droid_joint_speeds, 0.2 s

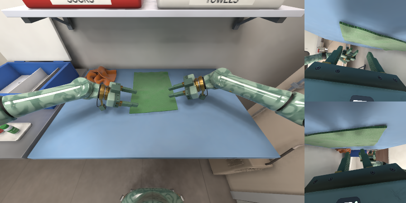R joints 83 49 -80 94 138 -49 119, 577 -97 861, 14 86 -49, -98 5 -19, 32. L joints 86 54 -89 105 141 -35 123, 537 84 861, 16 -89 -43, 99 17 1, 75. Torso joints 200. Base. Head 0 50. Camera 207 0 1228, 64 0 -77, 0 -100 0

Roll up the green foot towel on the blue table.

[0.03, -0.02, -0.04, -0.08, 0.49, -0.32, 0.07, 0.71, 0.00, 0.00, 0.00, 0.00, 0.00, 0.00, 0.00, 0.32, -0.001, 0.000, 0.000, 0.00, 0.00, 0.00]
